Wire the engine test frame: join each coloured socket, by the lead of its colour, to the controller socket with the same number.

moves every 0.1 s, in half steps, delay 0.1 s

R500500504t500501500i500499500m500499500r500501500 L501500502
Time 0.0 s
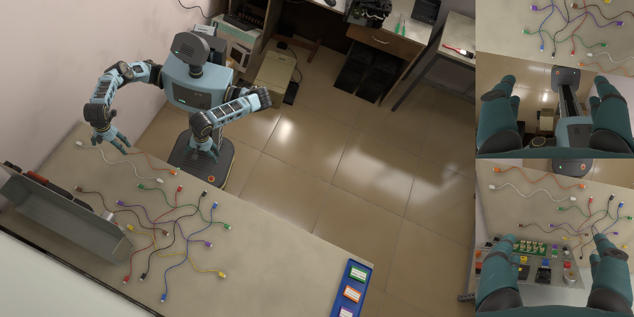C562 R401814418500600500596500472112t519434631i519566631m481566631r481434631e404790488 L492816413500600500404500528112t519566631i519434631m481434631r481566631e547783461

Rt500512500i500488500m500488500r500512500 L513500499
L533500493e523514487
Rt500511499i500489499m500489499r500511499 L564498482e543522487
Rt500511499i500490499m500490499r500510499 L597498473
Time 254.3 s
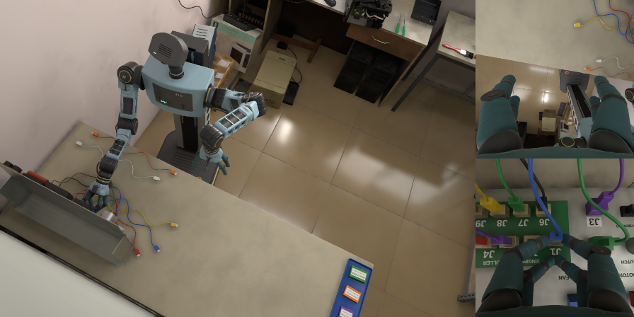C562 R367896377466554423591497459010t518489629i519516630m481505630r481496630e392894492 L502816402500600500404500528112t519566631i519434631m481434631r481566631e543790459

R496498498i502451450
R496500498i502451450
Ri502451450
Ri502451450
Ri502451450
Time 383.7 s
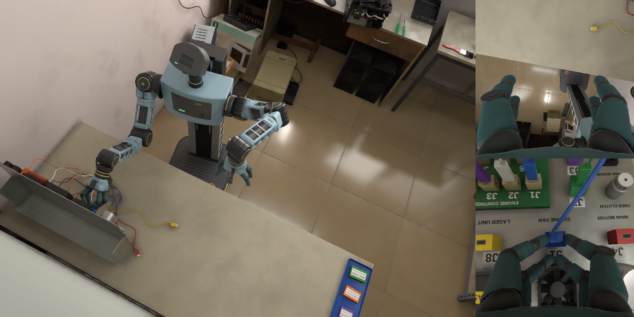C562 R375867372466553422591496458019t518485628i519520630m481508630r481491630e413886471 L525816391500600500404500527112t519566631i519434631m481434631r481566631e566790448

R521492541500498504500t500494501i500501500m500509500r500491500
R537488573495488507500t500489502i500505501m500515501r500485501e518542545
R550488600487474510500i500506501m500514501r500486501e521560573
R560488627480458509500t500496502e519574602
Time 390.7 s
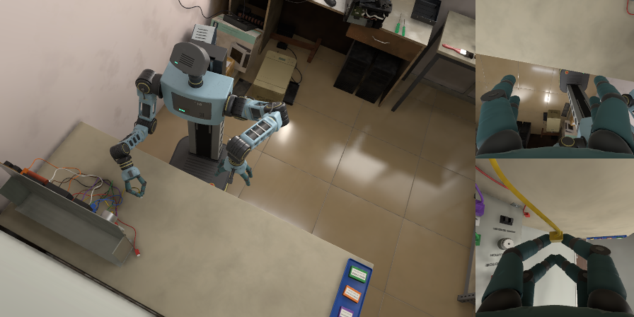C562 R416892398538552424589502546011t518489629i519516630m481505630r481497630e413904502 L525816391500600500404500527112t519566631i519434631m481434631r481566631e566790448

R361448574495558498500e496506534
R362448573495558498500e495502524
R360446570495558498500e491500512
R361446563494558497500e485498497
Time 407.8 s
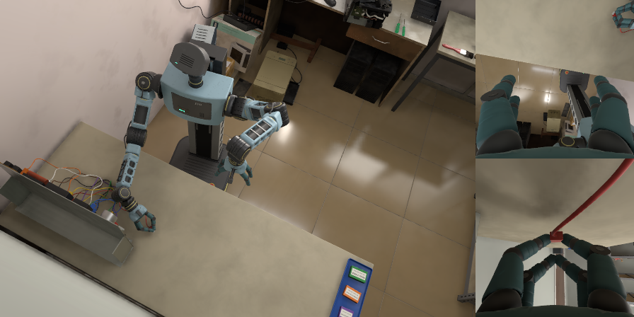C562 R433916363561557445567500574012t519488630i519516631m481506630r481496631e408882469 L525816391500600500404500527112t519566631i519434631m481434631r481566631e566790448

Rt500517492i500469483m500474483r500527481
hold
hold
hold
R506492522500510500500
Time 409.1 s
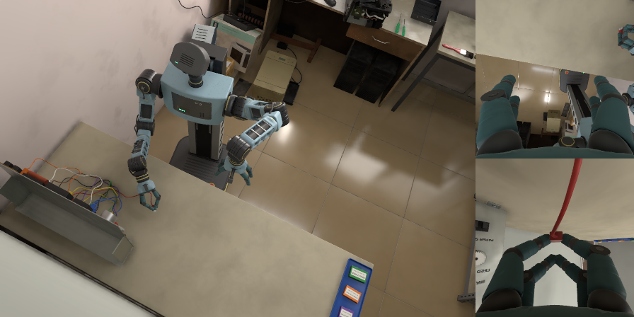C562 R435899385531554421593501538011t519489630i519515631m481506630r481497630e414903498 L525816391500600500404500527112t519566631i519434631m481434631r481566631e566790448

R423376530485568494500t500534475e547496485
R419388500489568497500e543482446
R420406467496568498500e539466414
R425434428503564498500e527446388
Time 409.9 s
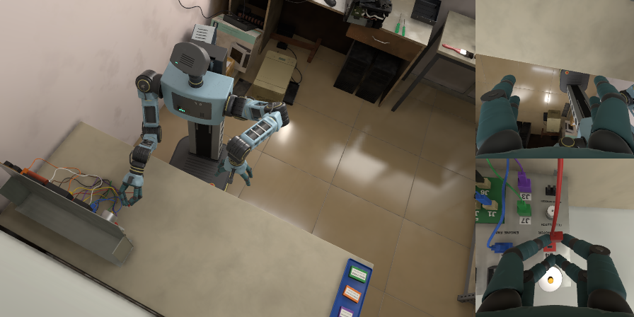C562 R410871376472550418594499467010t519489629i519516631m481505630r481497630e424893479 L525816390500600500404500527112t519566631i519434631m481434631r481566631e566790448

R467500445
R480500468
R489500485
hold
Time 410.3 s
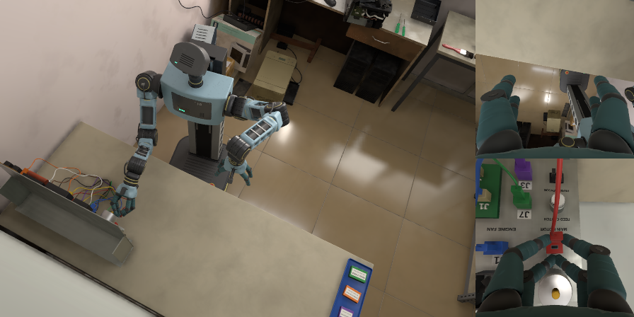C562 R405871365468551420593500462010t519489629i519516631m481505630r481497630e421887472 L525816391500600500404500527112t519566631i519434631m481434631r481566631e566790448

Rt500530481i500452457m500458459r500543456
Rt500525486i500457466m500462468r500538465
Rt500520490i501462474m500468476r500533474
R496494498499502498500t500515494i501469482m500475484r500527482
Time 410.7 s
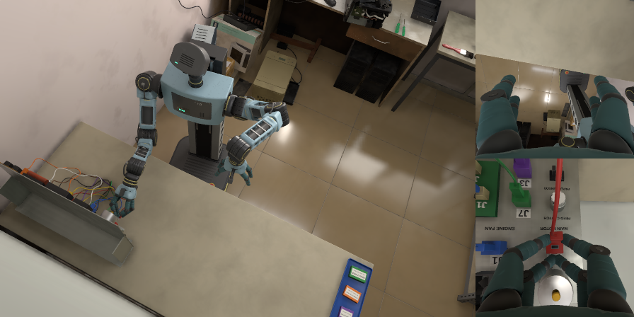C562 R404871365468551420593500463011t519489629i519516631m481506630r481497630e421886471 L525816391500600500404500527112t519566631i519434631m481434631r481566631e566790448

R493486492496502493500i501469482
R489480485494500490500
R488480484494500490500
R488486484t500518492i501470483m500474483
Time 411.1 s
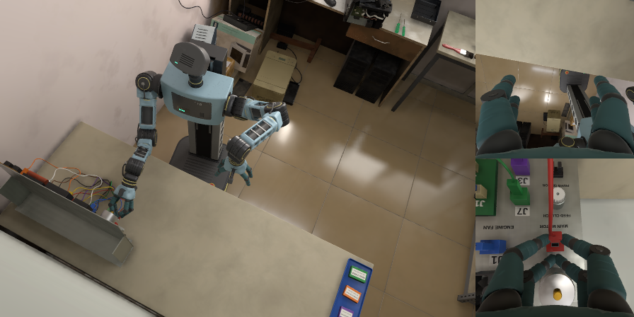C562 R404869363469551420592496462012t519487631i519515630m481506630r481496631e421885470 L525816391500600500404500527112t519566631i519434631m481434631r481566631e566790448

R489492485
R494496490
R494498494
R494500494t500522489i501465478m500469478r500532476
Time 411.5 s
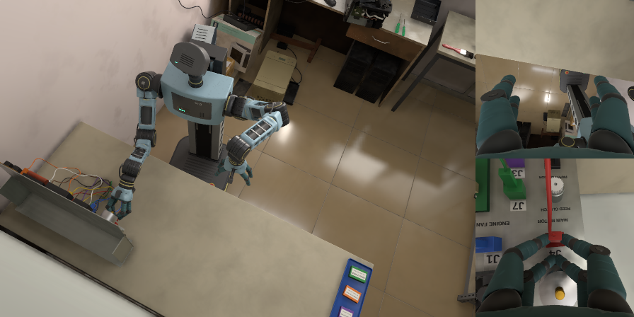C562 R402867360470551419592493462012t519487631i519515630m481506630r481496631e420883468 L525816391500600500404500527112t519566631i519434631m481434631r481566631e566790448

R493502492t500525486i501461472m500465472r500536470
Rt500529483i501457466m500461466r500540463
Rt499532480i501454460m500458460r500543457
Rt499534476i501452454m500456453r500545450
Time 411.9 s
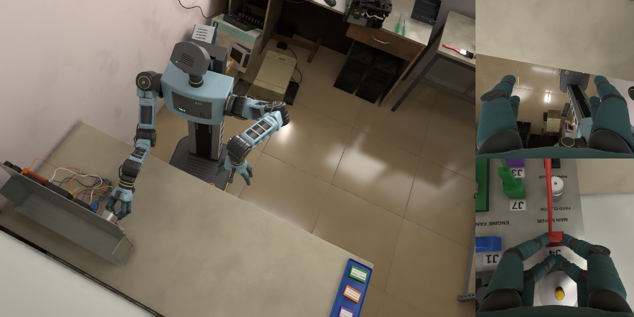C562 R402867360470551419592493462011t519488630i519515630m481506630r481496631e420882468 L525816391500600500404500527112t519566631i519434631m481434631r481566631e566790448

Rt499536474i501451451m500455450r500545447
Rt500535475
hold
R495500496
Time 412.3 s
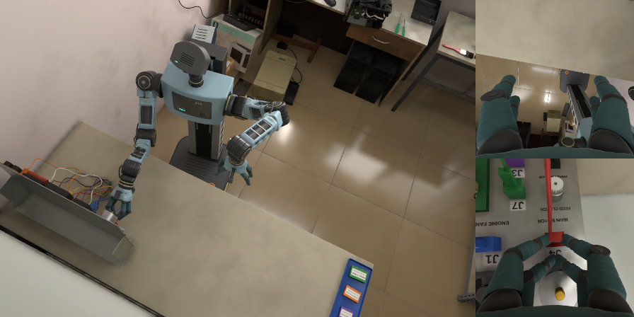C562 R402867360471551419592493462010t518488630i519515630m481505630r481497630e420882468 L525816391500600500404500527112t519566631i519434631m481434631r481566631e566790448

R498500501
R501500506
R501498506
R499496503
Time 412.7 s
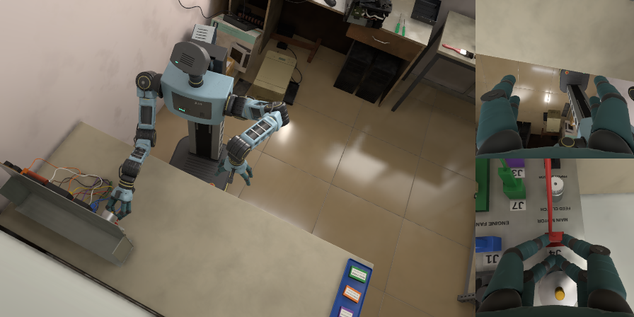C562 R402867360470551419592493462010t518488630i519515630m481505630r481497630e420883468 L525816391500600500404500527112t519566631i519434631m481434631r481566631e566790448

R497494499
R495496496
hold
R494500494
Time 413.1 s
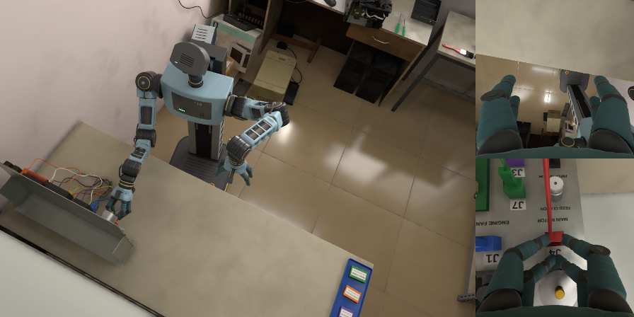C562 R402867360470551419592493462010t518488630i519514630m481505630r481497630e420883468 L525816391500600500404500527112t519566631i519434631m481434631r481566631e566790448

hold
hold
hold
R498500501
R500500509
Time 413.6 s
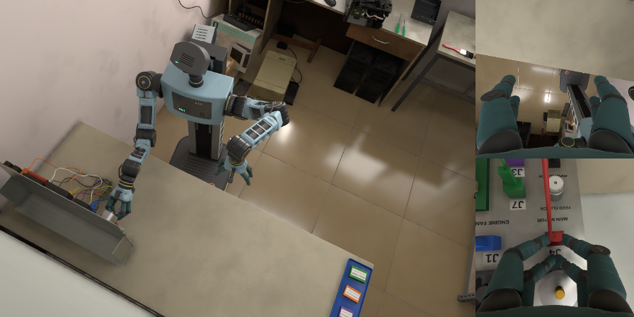C562 R402867360471551419592493462010t519488630i519514630m481505630r481497630e420882467 L525816391500600500404500527112t519566631i519434631m481434631r481566631e566790448

R498500508
R496500505
R494500501
R492500498
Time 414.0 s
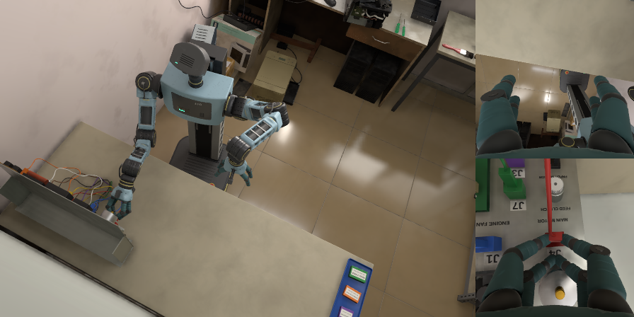C562 R402867360471551419592493462010t518488630i519515630m481505630r481497630e420883468 L525816390500600500404500527112t519566631i519434631m481434631r481566631e566790448

R491500496
hold
R493502495
hold
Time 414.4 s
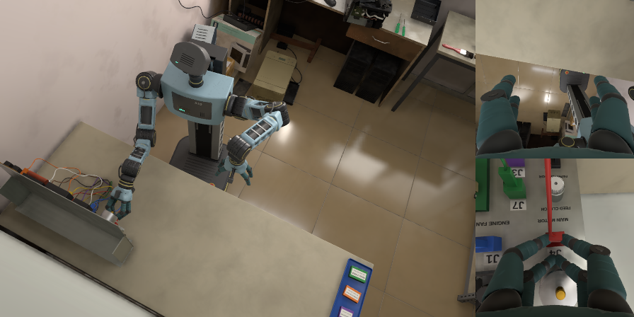C562 R402867360471551419592493462010t518488630i519515630m481505630r481497630e420883468 L525816391500600500404500527112t519566631i519434631m481434631r481566631e566790448

hold
hold
R495500503
R500500509
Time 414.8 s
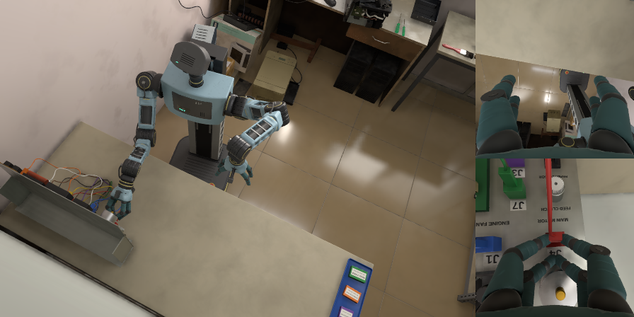C562 R402867360471551419592493462010t518488630i519515630m481505630r481497630e420882468 L525816391500600500404500527112t519566631i519434631m481434631r481566631e566790448

R504500507
R505498502
R502498496t500533478i501452454m500456454r500544451
R501498493t500529483i501456463m500460464r500541461
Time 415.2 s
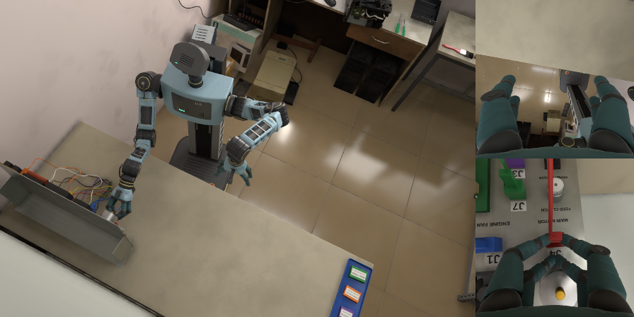C562 R402868361470551419592493462010t518488630i519514630m481505630r481497630e420883468 L525816390500600500404500527112t519566631i519434631m481434631r481566631e566790448

R498500492t500524487i501461471m500465472r500536469
R496500493t500527484i501457466m500462466r500539464
R496500493t500531481i501454460m500458460r500542457
Rt500534477i501452454m500456453r500544450
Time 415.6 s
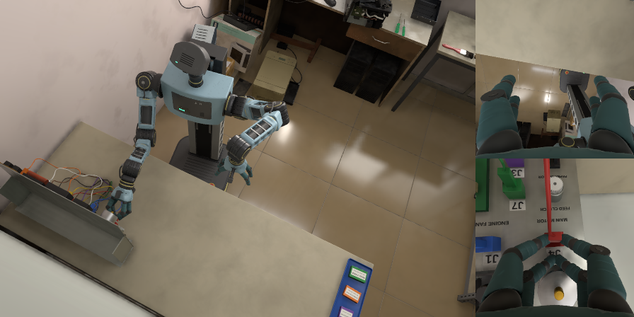C562 R402867360470551419592493462011t518487630i519514630m481506630r481497631e420882468 L525816391500600500404500527112t519566631i519434631m481434631r481566631e566790448

R496502493t500536475i501451451m500455450r500545447
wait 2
R500500500
R504500507
R501502506
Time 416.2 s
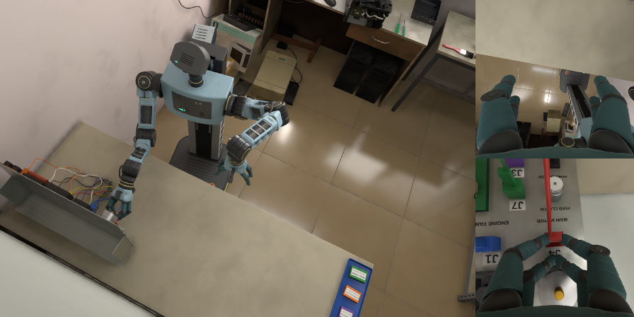C562 R402867360470551419592493462010t519488630i519514630m481505630r481497630e420882468 L525816391500600500404500527112t519566631i519434631m481434631r481566631e566790448

R498502504
R496502500
R494502497
Rt500532480i501454459m500458459r500543456
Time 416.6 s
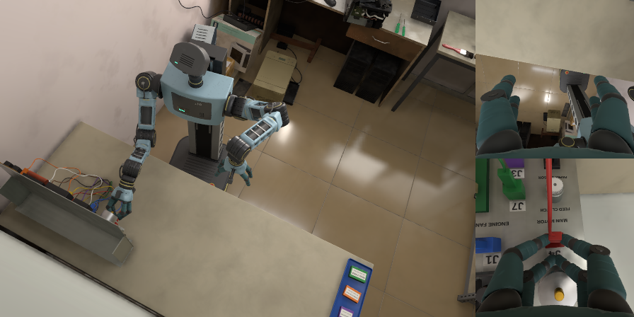C562 R402868360470551419592493462010t518488630i519514630m481505630r481497630e420883468 L525816391500600500404500527112t519566631i519434631m481434631r481566631e566790448

R493502495t500529482i501456463m500460463r500541460
Rt500533479i501453457m500457457r500543454
R494502494t500536475i501451451m500455450r500545447
Ri501451451
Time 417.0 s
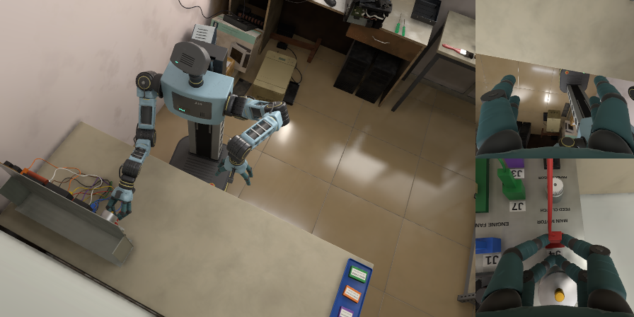C562 R402868360471551419592493462011t518488630i519514630m481505630r481497630e420883468 L525816391500600500404500527112t519566631i519434631m481434631r481566631e566790448

Ri501451451
Ri501451451
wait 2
R497500502
R499500507
R498498505
R497496502
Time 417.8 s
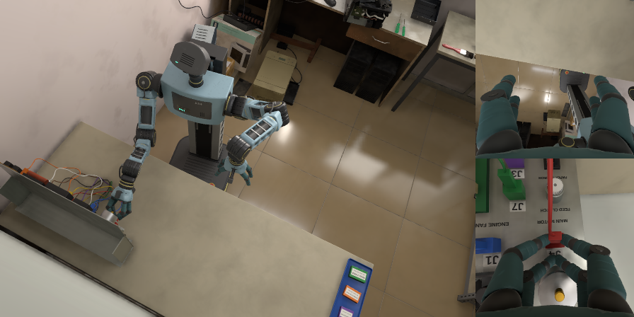C562 R402868360470551419592493462010t518488630i519514630m481505630r481497630e420883468 L525816391500600500404500527112t519566631i519434631m481434631r481566631e566790448

R497496499
R495496496
R494498494
hold
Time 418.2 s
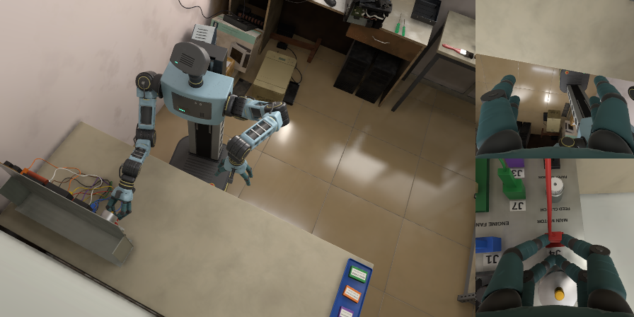C562 R402868360470551419592493462010t518488630i519514630m481505630r481497630e420883468 L525816391500600500404500527112t519566631i519434631m481434631r481566631e566790448

R493500495
hold
hold
R492502491497500499500
R489504485496498500500
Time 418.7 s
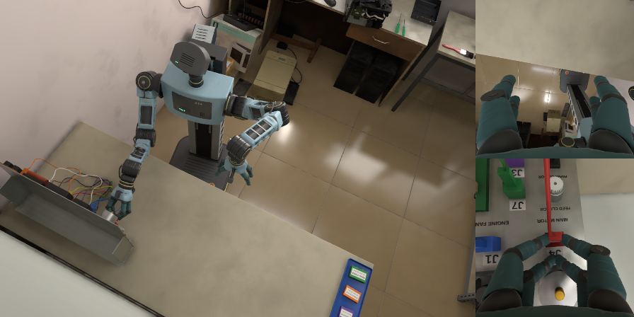C562 R402867360471551419592493462010t518488630i519514630m481505630r481497630e419882468 L525816391500600500404500527112t519566631i519434631m481434631r481566631e566790448

R487504482
R485506478497498502500
Rt500536473i500452454
hold
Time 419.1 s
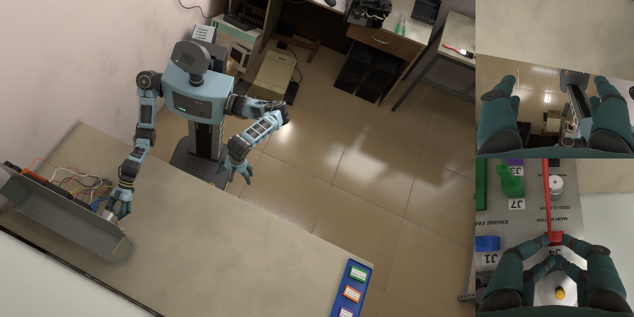C562 R402867360472550418593493463010t519488630i519514630m481505630r481497630e419882467 L525815392500600500404500527112t519566631i519434631m481434631r481566631e566790448

hold
hold
hold
R491508489
R496506498498502501500
